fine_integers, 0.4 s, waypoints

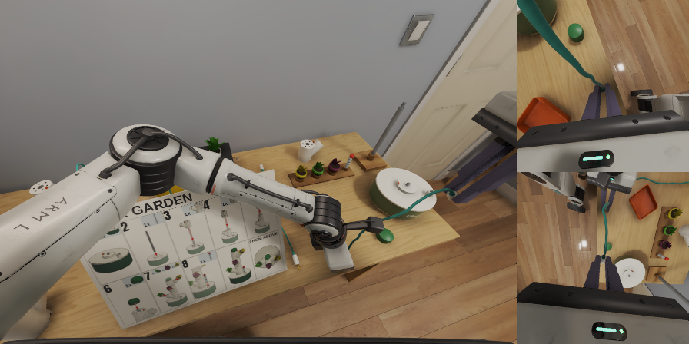R 354 -376 290, 0 0 -100, 99 14 0, 12. L 320 -224 39, 3 -42 -91, -100 -6 0, 12. Base. Head 0 49. Camera 148 0 580, 66 0 -75, 0 -100 0
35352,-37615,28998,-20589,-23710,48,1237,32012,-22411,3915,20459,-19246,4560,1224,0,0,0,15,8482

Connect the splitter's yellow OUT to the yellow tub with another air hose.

38555,-29662,27172,-20098,-23315,-690,24,31010,-23541,18131,22028,-17736,4988,30,0,3,1,21,8480
